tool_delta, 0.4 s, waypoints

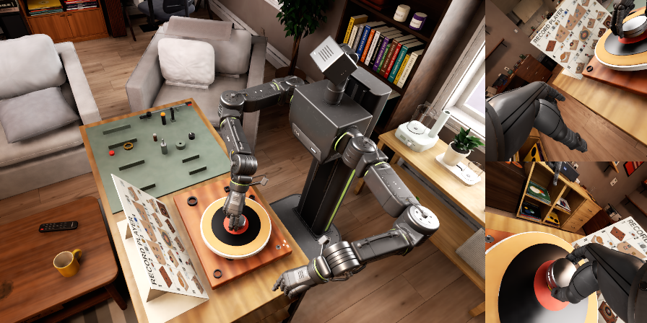R 38 937 609, 1 100 0, -28 1 -96, 49, tips 14 13 105, 20 75 106, 5 74 105, -9 36 47, -18 35 43. L 189 890 362, 0 100 0, 99 0 14, 53, tips 13 6 105, 13 -84 105, 5 -37 62, -8 -33 55, -18 -33 50. Base. Camera 1067, 4 73 69, 100 -6 0

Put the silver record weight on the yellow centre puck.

R498499499500500500485t503532490i499489500m499479495r500500500l500500500 L501499499500500500499t500500500i499500500m500500500r500500500l501500500 B500500500
